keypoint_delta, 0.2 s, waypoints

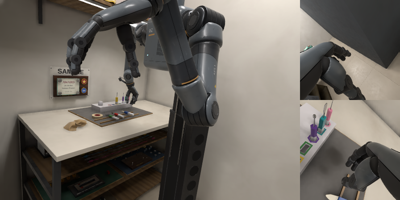R -131 312 1367, -18 96 -20, 67 27 70, 27, tips 17 25 124, 26 69 125, 6 69 125, -13 40 66. L -82 18 346, -1 100 0, 89 1 45, 96, tips 17 13 122, 29 -106 123, 6 -107 125, -18 -107 121. Base. Camera 402, 2 20 98, 99 -11 0

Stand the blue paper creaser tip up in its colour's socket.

R495496491514505503509500497t500500500i500500500r500500499 L500500500t500500500i500500500m500500500r500500500 B500500500
